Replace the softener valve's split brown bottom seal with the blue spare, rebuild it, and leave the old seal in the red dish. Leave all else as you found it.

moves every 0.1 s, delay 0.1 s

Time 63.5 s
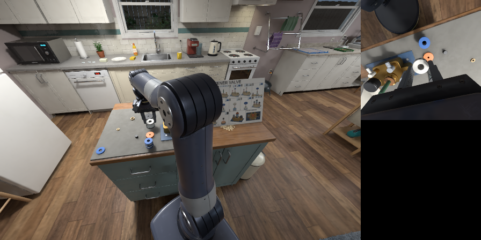C542 R460610365501600501401501485040e505532296

R453531473
R461540478
R473550485
R485554491
R494546497
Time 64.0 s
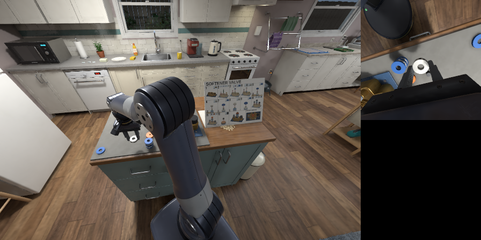C542 R439632353501600500401501485040e494535299

R499533499
R502520500
R502509500
R501503500
hold
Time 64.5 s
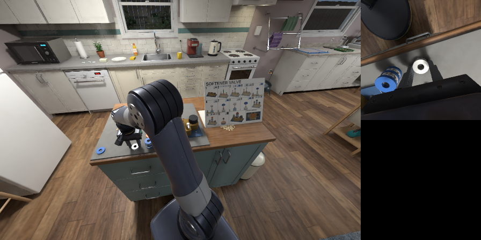C542 R438645352500600500401500485040e488538303

hold
R501500500
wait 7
R501499500500500500516
hold
hold
hold
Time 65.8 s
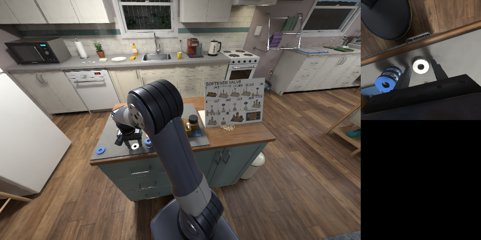C542 R438644352501600500401501485056e488538303

R501496500
R501483500
R501467500500500501504
R501450500502499501500
R504439502505500501500
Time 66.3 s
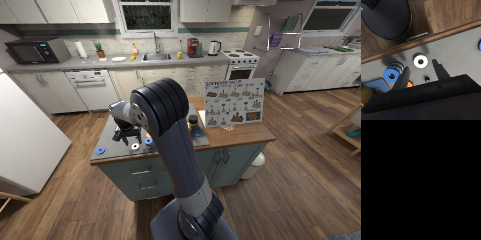C542 R438635352500600501401500485060e491537301

R511436506508500501500
R520438513511500501500
R534450521514500502500
R547462528516500503500
R555478533516500502500
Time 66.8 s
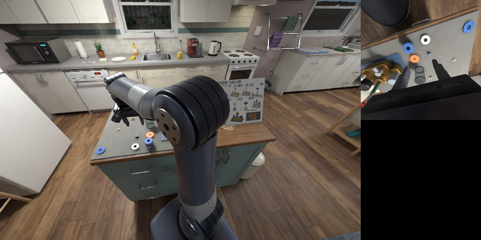C542 R449604360496598521401500484060e506530288

R558490536517500502500
R558497536516501502500
R560499536516501502500
R560500535514500502500
R557500532512500501500
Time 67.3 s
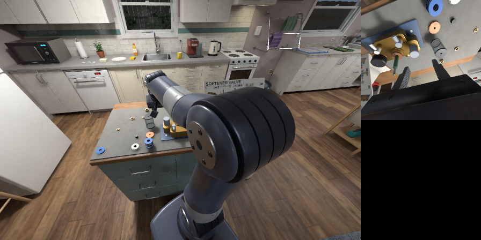C542 R480599379492587548401499484060e518528276

R546500527508500500500
R534501520504500500500
R522501513
R512501506
R505500503501501500500
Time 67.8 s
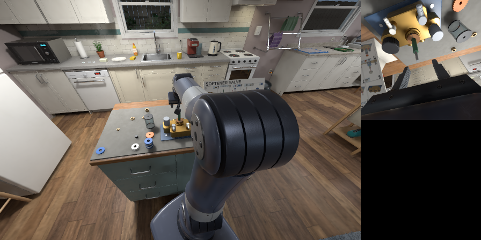C542 R500599390491582556401500484060e518528276

hold
hold
hold
hold
R501514500
R501528500
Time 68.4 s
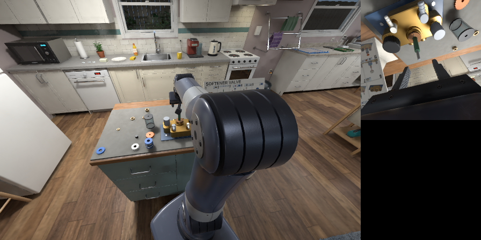C542 R500600390491582557401500485060e518528276

R501536501
R501539501500499500500
R501539501
R500534500
R500523499
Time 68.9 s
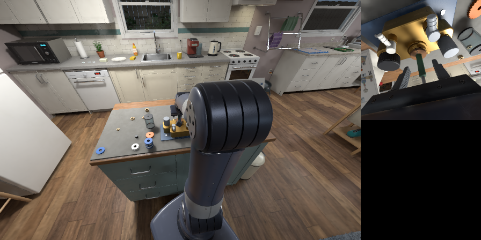C542 R501620390491582557401500484060e517529284

R500513500
R501506500
R501503500
hold
hold
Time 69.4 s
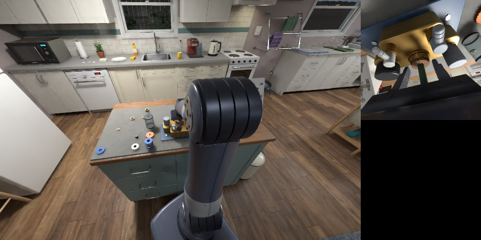C542 R501626390491582557401500484060e516529288

R500500500500500500460
R500500500500500500460
R500500500500500500460
R501499500500500500460
R501499500500500500490
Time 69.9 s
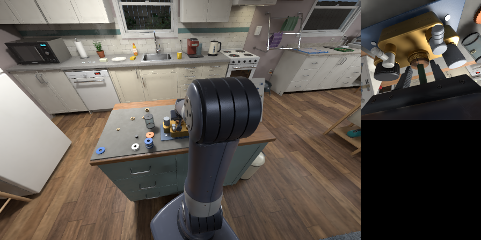C542 R500626390491582557401500484048e516529288

R501501498500500500460
R501500499500500500490
R501500499499500500490
R501501499499500500490
hold
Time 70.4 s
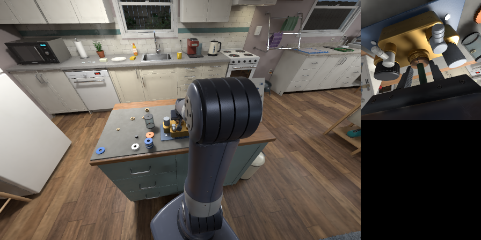C542 R500626390490582557401500484044e516529288

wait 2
R501489499
R501478498
R501472498
R500472499
R500471500
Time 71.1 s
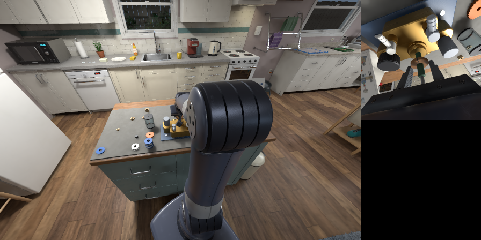C542 R501617390491582556401500484044e517529284

R500471500
R500466499
R498463498
R489473494
R477487489
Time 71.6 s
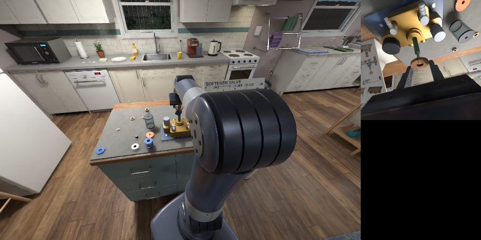C542 R499599390491582556401500484044e518528277

R461502482
R450512476500500500500
R445515474
R443516472
R442516472500500501500
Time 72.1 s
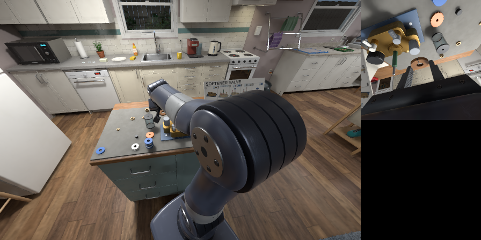C542 R475602378491582557401501484044e519528274

R442516472
R441516472
R442517472
R442517472
R444518473
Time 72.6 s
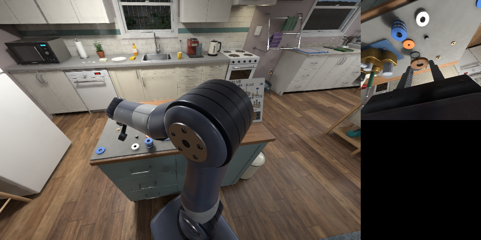C542 R443611363491582557401501484044e511529281

R446527475
R453537478
R467548484
R481554491
R492548497
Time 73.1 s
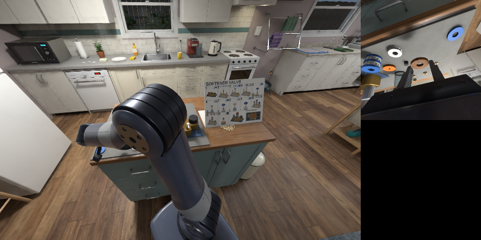C542 R419631351491582557401500484044e490534288

R499535499
R502521500
R502511500
hold
hold
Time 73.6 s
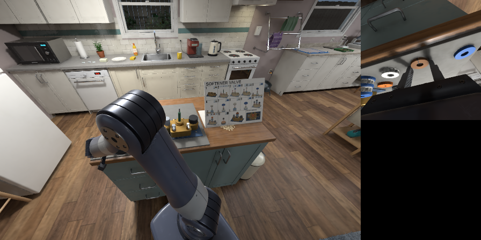C542 R418645351491582557401500484044e480539292

R501499500
hold
hold
hold
R501499500500500500516
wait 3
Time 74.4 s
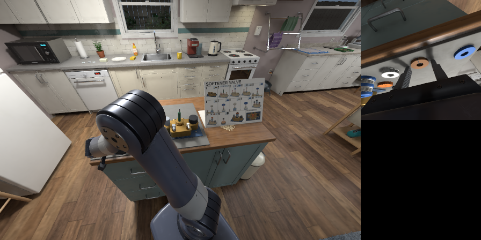C542 R418644351491582557401500484058e480539292

hold
R501488500
R501475500
R493472499
R481476497
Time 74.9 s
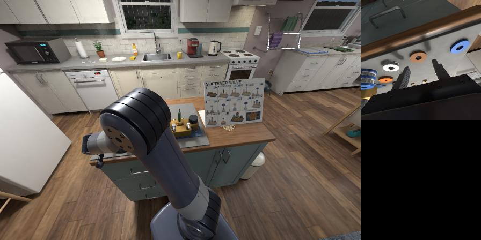C542 R417638351491582557401500484060e483537291

R463486495
R449495494
R450502494
R461504494
R478505497
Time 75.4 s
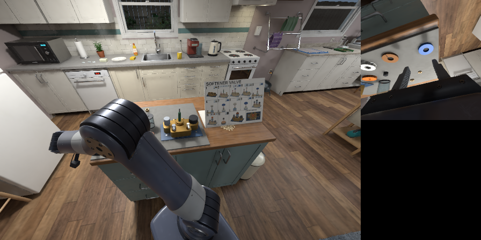C542 R395634348491582557401501484060e472543291

R491507499
R498505500
hold
hold
hold
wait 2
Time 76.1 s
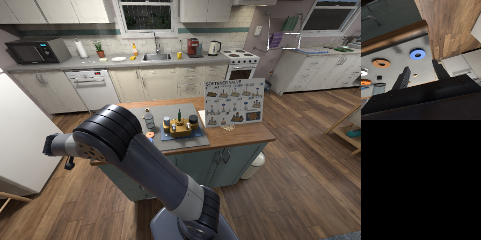C542 R391636348491582557401500484060e466546291

R502498500
hold
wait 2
R502511502
R502522504
R502521504
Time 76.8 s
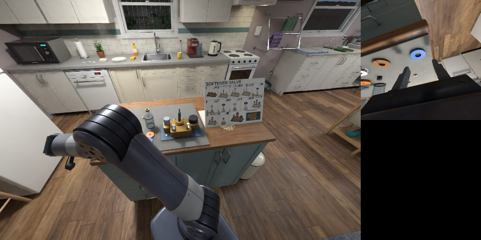C542 R391637348491582557401500484060e466547292

R502513501
R501507500
R501503500
hold
R501500500500500500460
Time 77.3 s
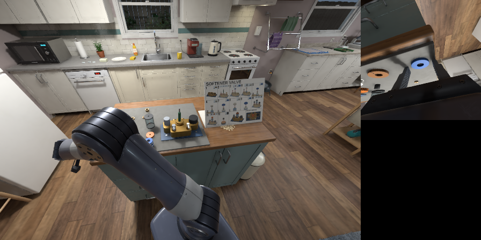C542 R391645349491582557401500484060e463549293

R501500500500500500460
R501500500500500500460
R501500500500500501460
R500500500500500501490
R501500500500500500490
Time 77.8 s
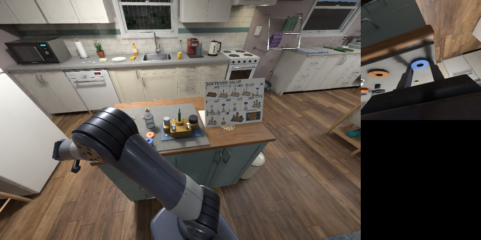C542 R391645349491582557401500484044e463549293

R501500500500500500490
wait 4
R501494500
R501485500
R503470501
R505457501
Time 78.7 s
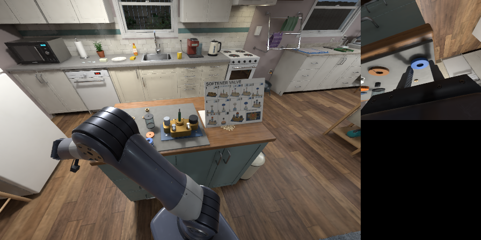C542 R391642349491582557401500484044e464548292

R511447503
R518442506
R528446510499500500500
R538452513
R547462517
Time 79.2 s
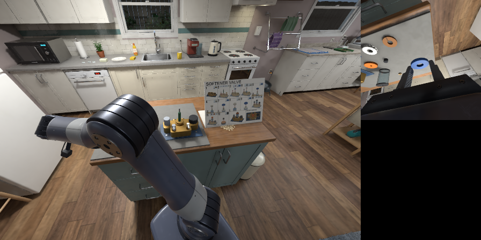C542 R399615351491582557401500484044e479539290

R552470520
R555479521
R558486522
R559493522
R560497523
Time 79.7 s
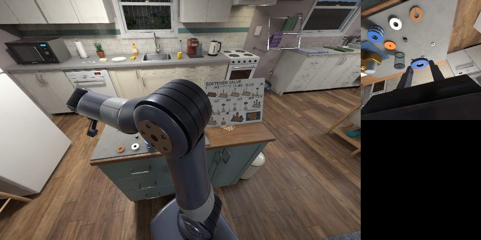C542 R426600362491582556401500484044e501530285

R560499523
R560499523
R558500522
R560500522
R560500522
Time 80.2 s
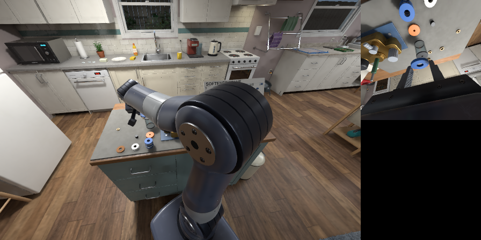C542 R459600374490582556401500484044e516528278

R559500523
R558501523
R554500521
R545500517
R533500512
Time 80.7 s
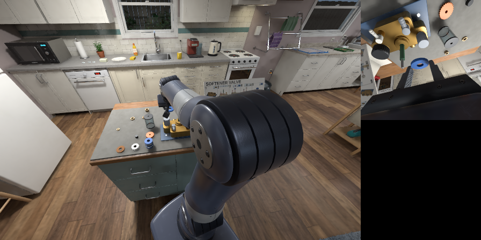C542 R490600386490582556401499484044e518528275

R520500508
R511500505
hold
hold
hold
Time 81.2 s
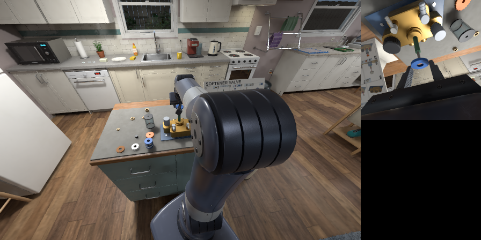C542 R501600390491582556401500485044e518528277

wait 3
R499501500
hold
R500500500
hold
hold
R500500500
R500502501
R500504501
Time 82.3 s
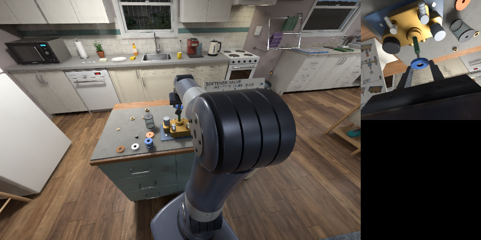C542 R500600390491582556401500485044e518528277

R501505500
R501505500
R500505500
R500505500
R500505500
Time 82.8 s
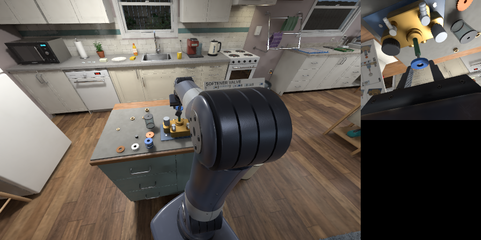C542 R500603390491582556401500485044e518528278

R501505500
R501505500
R500505499
R500505500
R500505500
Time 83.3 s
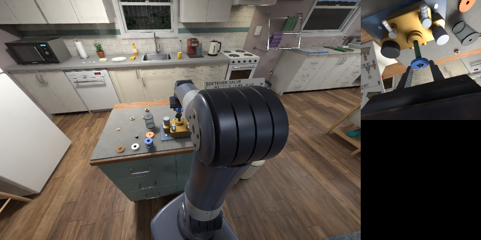C542 R500606390491582556401500485044e518528279

R501506500
R501506500
R500505500
R500505500
R500504500
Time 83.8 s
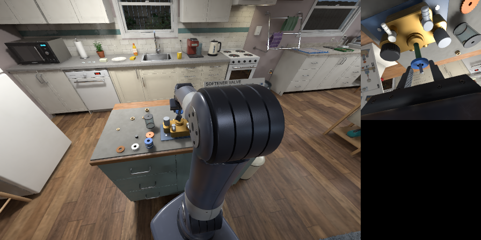C542 R500609390491582556401500485044e517528280

R500503500
hold
hold
R501499499
R501501499
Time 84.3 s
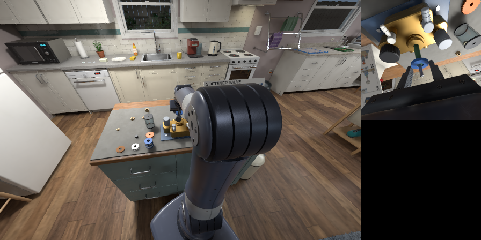C542 R500610390491582556401500485044e517528281

R500510500
R500519500
R500523500
R501524500
R501522500
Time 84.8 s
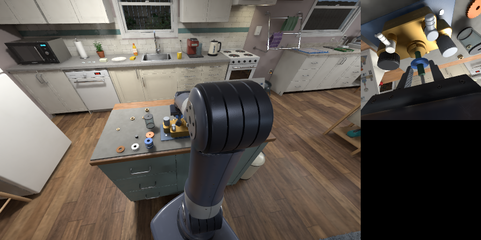C542 R500619390491582556401500484044e517529284

R500519500
R500513500
R500507500
R501503499
hold
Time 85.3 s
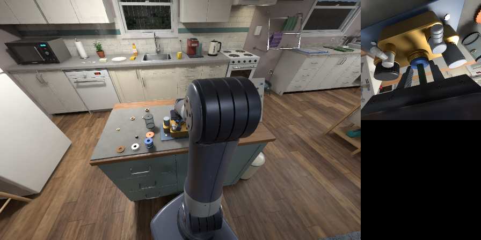C542 R500626390491582557401500484044e516529289

hold
R500500500500500500500
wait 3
R501500500500500500516
hold
R500500500
hold
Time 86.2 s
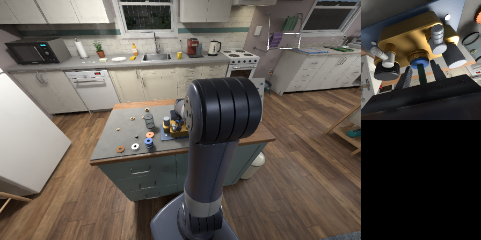C542 R500626390491582557401500484054e516529288

R500494500
R500482499
R501467499
R501452499
R499445499499500500496
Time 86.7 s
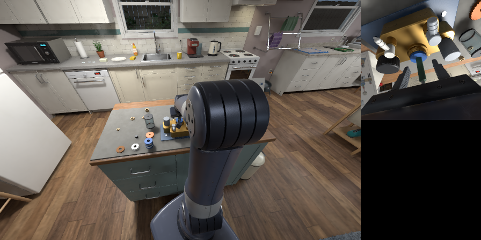C542 R500618390491582557401500484060e517529284

R497451497
R491467494498500500500
R479488487495500500500
R466504480493500499500
R454513474490500498500
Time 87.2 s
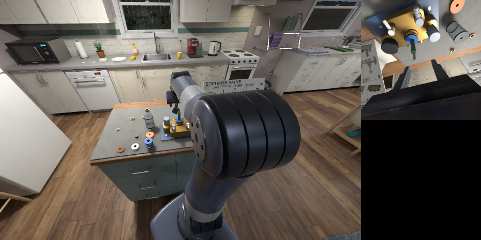C542 R495598387491584554401500484056e518528276

R448519469487500498500
R447520468485500498500
R447520467484499498500
R446520467483499498500
R447521467483500498500
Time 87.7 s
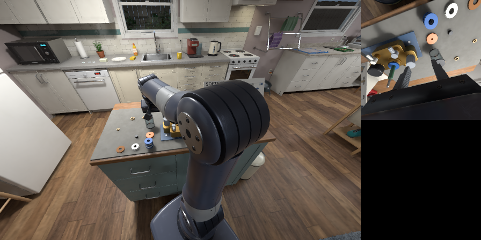C542 R468607371495594533401501484056e514529282

R448523467484500498500
R452528470486500499500
R460539476487500499500
R472545483490499499500
R485540491494499500500
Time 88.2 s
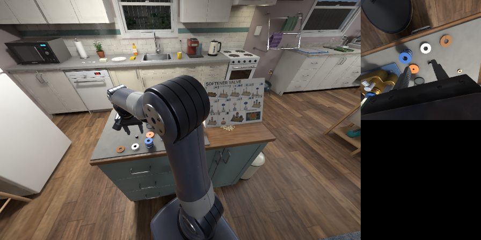C542 R442622355500600506401501485056e498533295

R495531495497500501500
R500519499
R501509500
R501503500
hold
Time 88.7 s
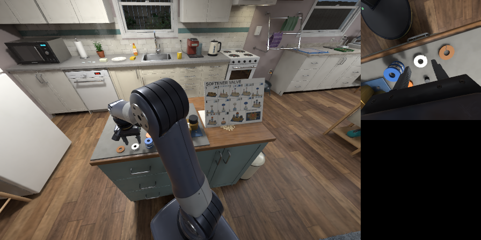C542 R438636352500600500401500484056e491536301

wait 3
R501499500
hold
hold
R501509500
R501518500
R501518500
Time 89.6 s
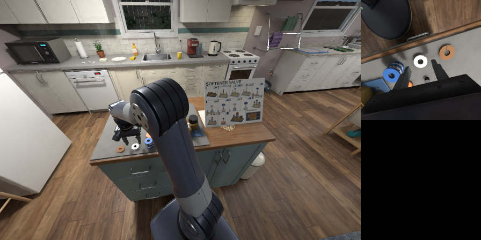C542 R438638352500600500401500484056e491537301

R501513500
R501507500
R501504500
hold
hold
